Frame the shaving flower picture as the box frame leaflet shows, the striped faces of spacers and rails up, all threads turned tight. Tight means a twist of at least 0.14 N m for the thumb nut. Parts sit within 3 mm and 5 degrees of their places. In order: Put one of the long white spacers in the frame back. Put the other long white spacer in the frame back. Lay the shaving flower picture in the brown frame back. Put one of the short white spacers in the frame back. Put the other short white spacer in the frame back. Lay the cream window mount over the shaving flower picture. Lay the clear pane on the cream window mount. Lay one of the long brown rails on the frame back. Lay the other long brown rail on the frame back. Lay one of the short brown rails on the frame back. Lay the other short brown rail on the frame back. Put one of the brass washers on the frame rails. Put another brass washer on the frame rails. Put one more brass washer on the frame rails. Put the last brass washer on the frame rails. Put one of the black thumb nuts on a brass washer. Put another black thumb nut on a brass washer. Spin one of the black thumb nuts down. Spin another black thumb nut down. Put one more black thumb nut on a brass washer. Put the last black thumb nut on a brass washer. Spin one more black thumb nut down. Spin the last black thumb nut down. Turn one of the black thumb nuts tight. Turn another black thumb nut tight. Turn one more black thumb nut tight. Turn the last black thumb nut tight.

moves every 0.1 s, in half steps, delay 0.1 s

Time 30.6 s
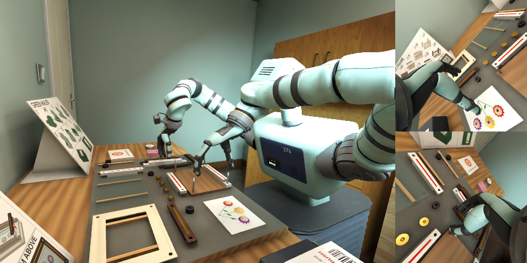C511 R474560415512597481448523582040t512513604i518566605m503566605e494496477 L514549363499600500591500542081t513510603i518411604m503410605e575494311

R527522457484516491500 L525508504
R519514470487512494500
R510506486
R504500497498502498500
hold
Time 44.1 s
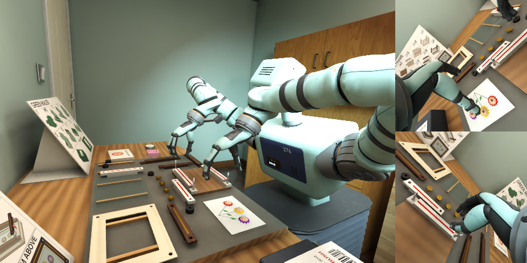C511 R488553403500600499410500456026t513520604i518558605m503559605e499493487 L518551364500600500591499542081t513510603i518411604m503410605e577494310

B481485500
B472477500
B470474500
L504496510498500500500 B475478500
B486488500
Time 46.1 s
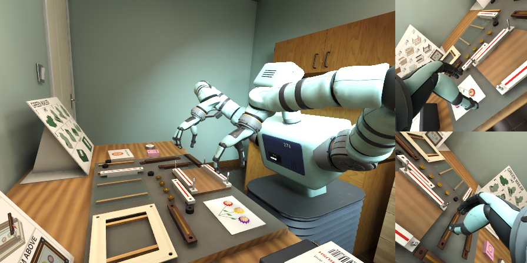C511 R489552430500600499410500456037t513515604i518564605m503564605e508497515 L524553378508600504590491542066t513500605i518422606m503421605e585497325

R492494512505542491500 L487514470508500478500t500494500i500509500m500512500
R521498468506556487500 L486516466510500476500t500494500i500503500m500502500
R535500447504564487500 L485518460512500474500t500498500i500501500m500501500
R539500444502564487500e493464390 L485518460512500474500i500502500m500501500
R540500448500564486500 L486518466510502474500t500493499i500506499m500505499
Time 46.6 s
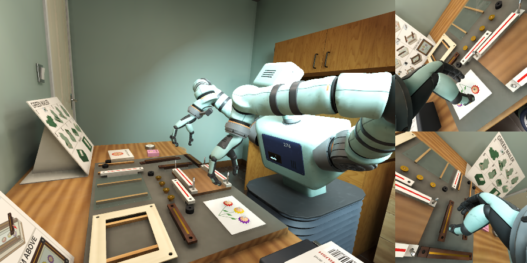C511 R489552431510599500401510498038t513514604i518564605m503564605e507493505 L521558370530595512586467540044t513489605i518433606m503432605e583501323

R538500451498564486500 L487516470508502474500t499500500i500501500m500501500
R536500451496564487500 L485516470508500476500t500493499i500504499m500502499
R536500451494562487500 L485516470508500478500t500501500i500499500m500500501
R538502451492562487500 L490514477507502483500m500501500
R538502453490564490500 L493510483506500487500
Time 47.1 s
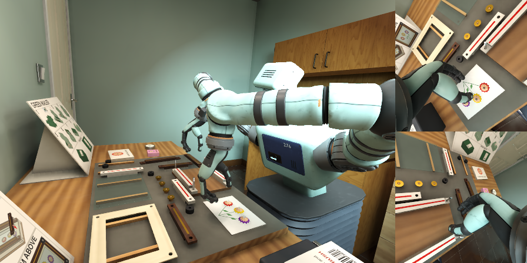C511 R500553414520597486424524560038t513514604i518564605m503564605e506490477 L516563360554582520574442535036t513484604i518437605m504435605e576506324

R538500453490564490500 L496508487504500489500
R538500453488562490500 L496506489503500491500
R540502452486562492500 L497504496501500496500
R540502452485564495500 L500500502
R540500452485564497500
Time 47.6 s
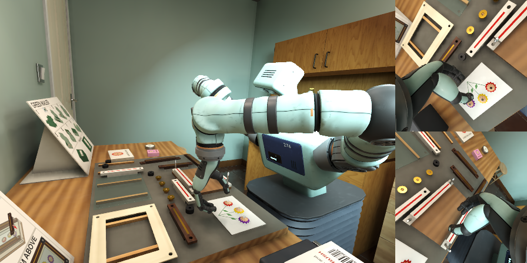C511 R510554399513593465474537589038t513514604i518564605m503564605e505496465 L515566357560576523569435532038t513486604i518436605m504435605e574508325

R540500452485564497500 L502496502
R540502452484564499500
R542502452484564501500
R542506450486564502500
R542510450487564504500
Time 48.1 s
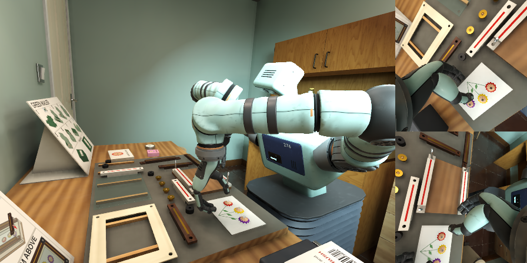C511 R520554386490587452524549584038t513514604i518564605m503564605e505502456 L515566357560576523569436533038t513486604i518436605m504435605e574508325

R542520450485564507500
R542528448487562508500
R540532450490560510500
R537532455490556510500
R529526467491544508500
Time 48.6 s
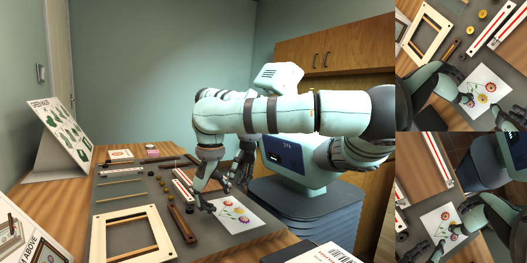C511 R531562370453579461564561547038t513514604i518564605m503564605e512510439 L515566357560576523569436533038t513486604i518436605m504435605e574508325

R519516478495530505500
R508506490496514503500
R504500499498504502500
hold
hold
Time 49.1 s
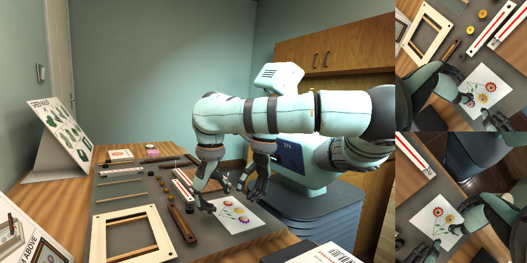C511 R534565365444576468569564533038t513514604i518564605m503565605e515511435 L515566357560576523569436533038t513486604i518436605m504435605e574508325

hold
hold
R499496504
hold
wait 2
R501506504 L501506504
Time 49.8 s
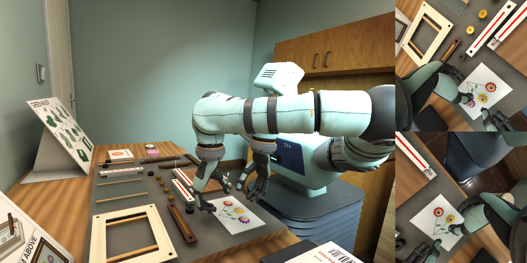C511 R534565366444576468569565533038t513514604i518564605m503565605e515511435 L515566357560576523569436533038t513486604i518436605m504435605e574508325

R501516504 L501514504
R500518502 L501516504
R500514502 L500514502
R501512504 L500512502
R503510504 L501508504
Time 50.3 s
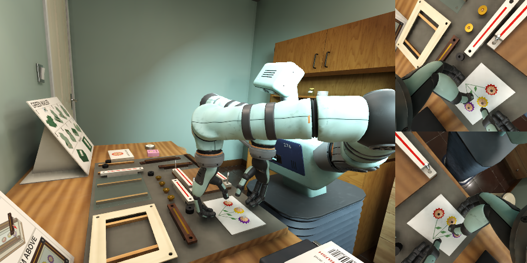C511 R534569366444576468569565533038t513514604i518564605m503565605e514513435 L515570357560576523569436532038t513486604i518436605m504435605e573510324

L501504504
R500500502 L502500502
Ri500501500
Rm500502501
Ri500502500m500503501 Lm500499501
R496498501 L505500503
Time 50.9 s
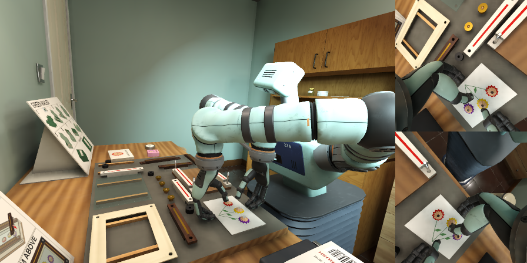C511 R534571366444576468569564533037t513514604i518563605m503563605e514514435 L515571357560577523570436533037t513486604i518436605m503436605e573510324

R494498499 L507498505
R494498499i500502500 L509500505
R492500499 L509500505
R492500499m500501500 L507500505
R494498499 L507498505
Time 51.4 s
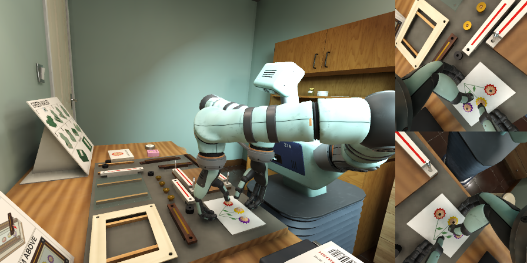C511 R533571365444577468569564533039t513514604i518565605m503566605e514514435 L516571357560577523570436533038t513486604i518436605m503435605e573510324

R494492499i500500501 L505492505
R496484501m500499500 L505484503
R498470500i500498500 L503470504
R498458502498500500500m500496500 L503458506
R497452509498494500500i500497500m500495500 L503452508500496498500m500503499
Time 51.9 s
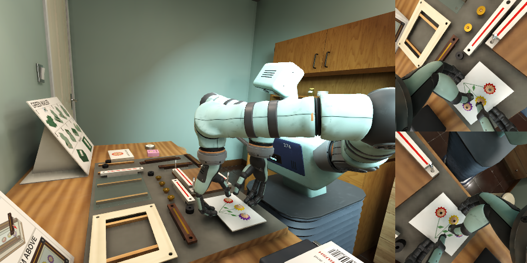C511 R532567365444577468569564533041t513514604i518567606m503568606e515512435 L516567357560577523570436533040t513486604i518435605m503433606e574509324

R493450516498488500500 L502450510500488498500m500504499
R486452523500482500500i500497500m500494499 L498450513500480500500m500505499
R482456527500474502500 L498456514502474500500
R481466530498470502500i500497499m500494498 L498468514502470498500i500502500m500506499
R479478532498470502500m501493499 L499478516500470498500
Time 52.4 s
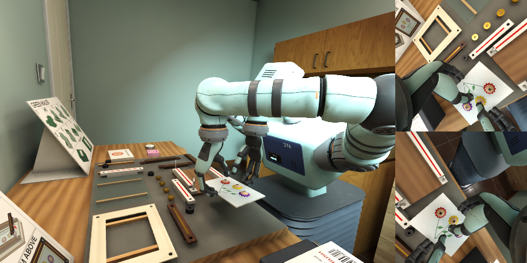C511 R529554371452577457562564546040t513514604i518565606m503567606e512504443 L515554360554577535561436546040t513486604i518434605m503432606e575503326

R477488532500470500500i500497499 L499488518500470498500m501507499
R477494530500468500500 L499494518500468498500i500503500
R477496528500468502500m500493499 L500496520500468500500m501508498
R477496528498468502500 L501496520502468500500
R479498528498468502500i499498500 L504496522502468500500m500509498
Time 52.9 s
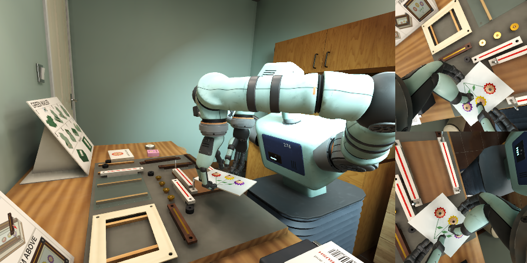C511 R525553378465577446547564561039t513514604i518564605m504566606e507503452 L513553364543577547548436561040t513486604i518435605m504433606e575503327

R476498527498470500500 L502498522500468498500
R476498527498470500500m500493498 L502498522500468498500
R476498527500468502500m500492498 L502498524502468500500m500509498
R476496525500468502500i500498500 L504496524502468500500
R478496522498468500500 L505496526502470500500
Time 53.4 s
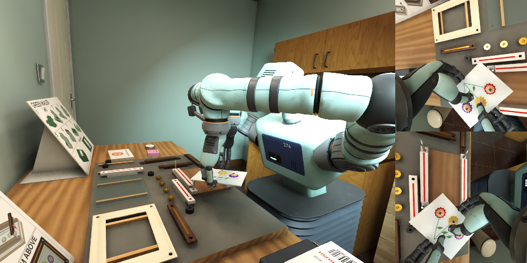C511 R519553386482577439527564572039t513514604i517564605m503565605e502503462 L512553368527577558527436572039t513486604i518436605m503434605e575503326

R478498522498468500500 L505498526502470500500e495498505
R478498522498468502500i501499500 L505498526502468500500
R477496520498470502500 L505496528502468500500m500509499
R477496518498470500500m501492498 L503496528502468500500
R479498518498468500500 L503498528502468498500
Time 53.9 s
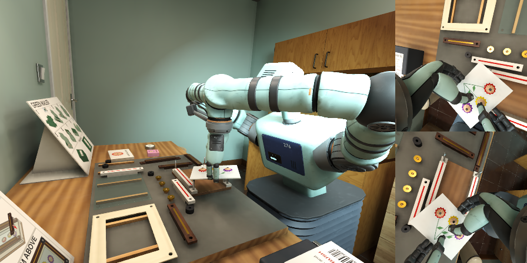C511 R513553392501577436505564577039t513514604i518564605m503566605e499504471 L512553374508577564505436577039t513486604i518436605m503434605e575503327

R479498518498468500500 L503498530502468500500
R479498518498468500500m500491498 L503498530500470500500m501510498
R481498518498468500500 L503498530500470500500
R480498516498468500500m500490499 L504496532502468502500
R480496516498468500500 L504496532502468502500m500510498
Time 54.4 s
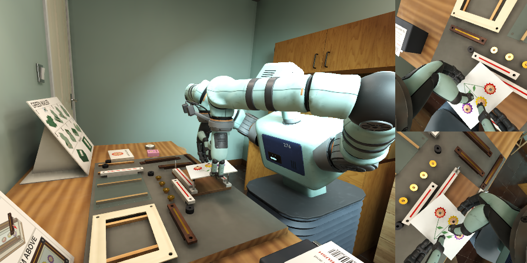C511 R508553398521577439482564575039t513514604i518564605m503566605e497504479 L512553380490577563482436575038t513486604i518436605m504435605e574503328

R482496513498468500500 L502498532502468500500i500500501
R484498513498468500500i500501500 L502498532502468500500
R484498513498468500500 L502496532502468502500
R484496513498468500500m501489497 L500496535502470502500
R486496513498468500500m501488497 L500496535500470500500i501500499
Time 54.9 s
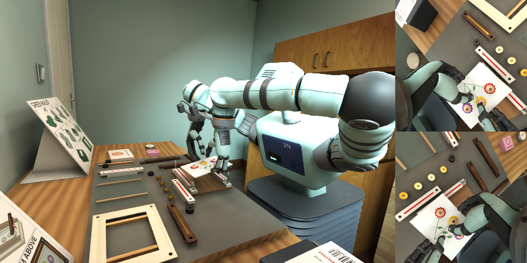C511 R503553403538577448461564566039t513514604i518564605m503566606e497505483 L512553387471577557460436566038t513486604i518436606m503435605e571503330

R486496513498468500500 L500498535500468500500
R486498513498470500500 L498498535502468502500
R488498510498470500500 L498498535502468502500i500499499
R489498508498470500500 L498498533502470502500i499499500m501511498
R493502507498474500500 L497502529500474502500
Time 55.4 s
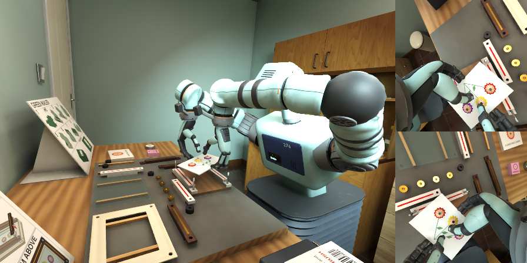C511 R497553407552577462441564550039t513514604i518565605m504565605e497504487 L511553395455577545441437550039t513486604i518435605m503435605e566502335

R497516507500482498500 L498514523500482502500
R501526504500488498500m499489497 L499524516502490502500m500511497
R504518499 L497518509503494504500
hold
hold
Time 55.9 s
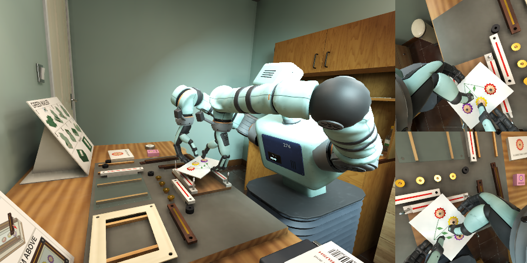C511 R496558409555577468437564544038t513514604i518565605m503564605e496507487 L511558398451577540436436544039t513486604i518435605m504435605e563504336

L499496504500500502500
Rm501490498
R508508497 L496506503
R508520497 L496520503
R508520497 L496520503
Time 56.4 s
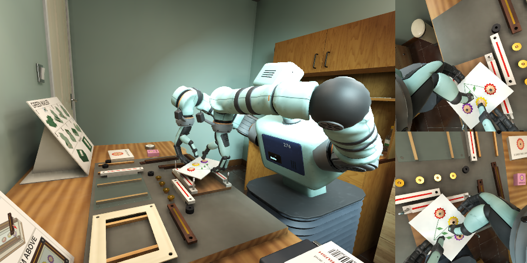C511 R496560409555577468437564544038t513514604i518565605m503564605e495508487 L511560398451577540436437544039t513486604i517435605m503435605e563505336

hold
Rm501490498
Lm500510498
Rm501490499
hold
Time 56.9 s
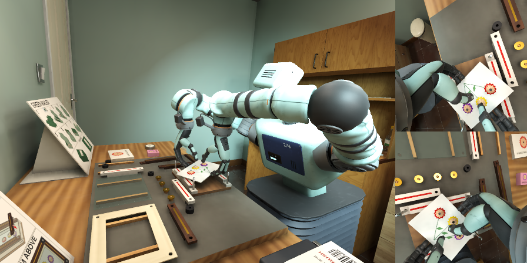C511 R496561409555577468437564544039t513514604i518565605m504565605e495508487 L511561398451577540436437544039t513486604i517435605m503435605e563506336

R506500497 L497500505
R508502497m500489498 L497504505
R508506497 L498506502
R508508497m499488497 L498508502
R508508497 L498508502
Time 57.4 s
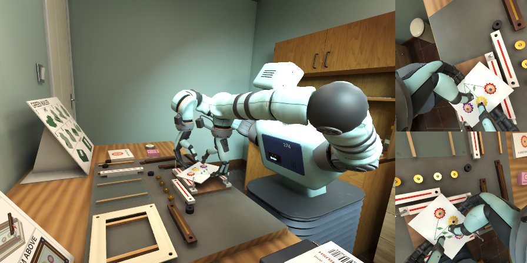C511 R496563409555577468437564544039t513514604i518565605m504566606e495509487 L511563398451577540436436544039t513486604i517435605m503435605e562507336

R508508499t500499500i500501500m500490497 L498508502t500501500i500499500m501509498
R506506499t500497500i500503500m500492497 L500504502t500503500i500497500m501507499
R504502501m500494498 L502500502m501506499
R500498502 L502498500m500505499
R498496502m500497500 L506498497m500503499
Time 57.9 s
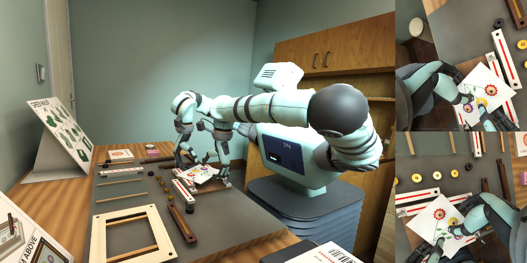C511 R496565409556577468437564544041t513511604i518567605m503562604e494510487 L512564398450577540437436544041t513488604i518433605m504437605e562508335

R498494502m501499500 L508494497m500501500
R499492504m501503501 L508492497m500498500
R499488504m500506501 L506490499m500494501
R500486502m500507501 L504488499m500494501
R500486502 L502486500
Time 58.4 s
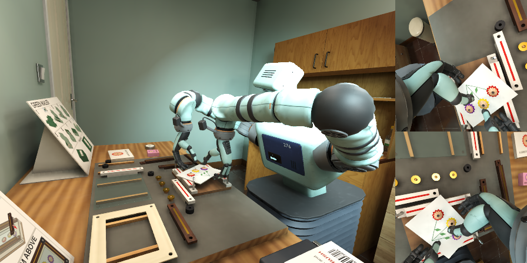C511 R495563410556576467437565544043t513511604i518567605m504565605e495509488 L513563397450576540437436544043t513489604i518432605m504435605e564507334

R502488502 L502486500
R502492500
hold
hold
hold
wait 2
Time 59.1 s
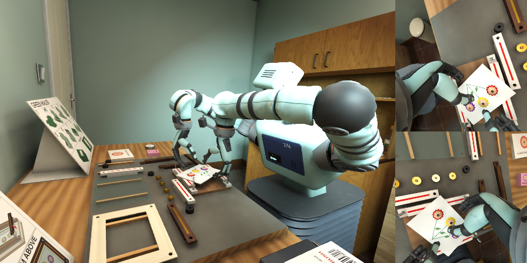C511 R495562410556576467437565544044t513511604i518567605m504568605e495509488 L513561397450577540437436544044t513489604i518432605m504433605e564506334

R504496499
hold
hold
R502496500 L502494502
R502484500 L502482502
R504474501t500503500i500497500m500498500 L502472502t500497500i500503500m500502500
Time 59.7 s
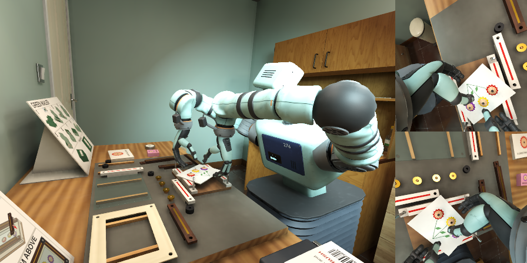C511 R495560409556576467437565544044t513511604i518567605m504568605e495508488 L513560397450577541437436544044t513489604i518432605m504433605e564506335

Rt500504500i500498500m500499500 L500482502t500496500i500502500m500501500
R504498499t500510499i500495500m500497500 L498498502500502500500t501491499i500505499m500503499
Rt500502500i500499500m500500501 L498504502t500498500i500501500m500501500
Rt500506499i500495500m500497500 Lt500494500i500505500m500503500
Rt500497500i500501500m500499500 L502498500t500503501i500499501m500500501
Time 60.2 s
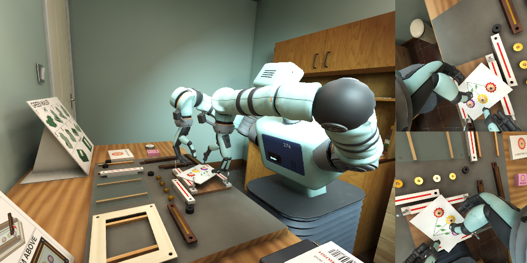C511 R495559409556576467437565544035t513517604i518564605m504566605e496508488 L512559398450577541437436544035t513483604i517436605m504435605e564505335

hold
Lt500504500i500498500
hold
R502502500 L502502500
R502510500 L502510500
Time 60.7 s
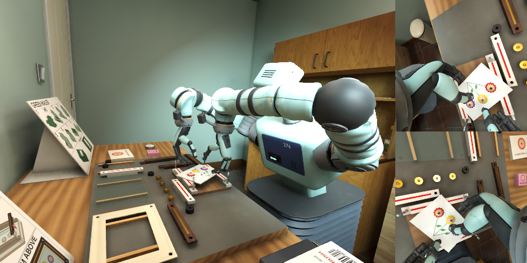C511 R495559409556576467437565544037t513515604i518564605m504564605e496508488 L512559397450577541437436544038t513486604i517435605m504435606e564505335

R502516502 L502516502
R502516502 L502516502
R502512500 L502512500
R502510500 L502510500
R504506501 L502508500
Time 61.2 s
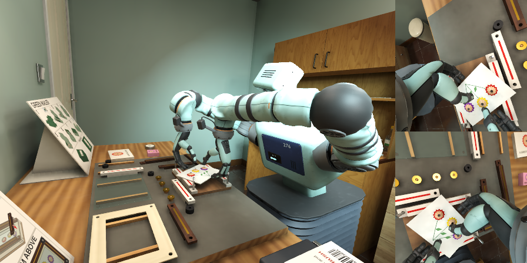C511 R495564409556576467437565544037t513515604i518565605m504564605e495510488 L512563397450577541437436544038t513486604i517435605m504435606e563507335

R502502502
hold
hold
hold
R506496499 L500496502
R508496497 L499498504
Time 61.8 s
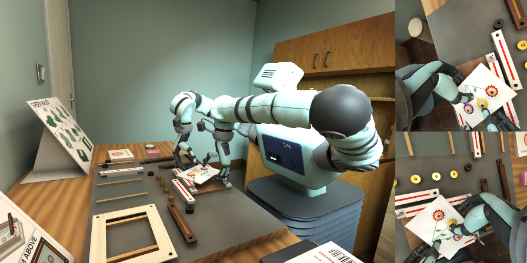C511 R495565409556576467437565544037t513515604i518565605m504564605e494510488 L512564398450577541437436544038t513486604i517435605m504435606e563508335

R508496497 L497498505
R508496497 L496496503
R508498497 L496496503
R506496497 L499496504m500501499
R506490499 L499490504
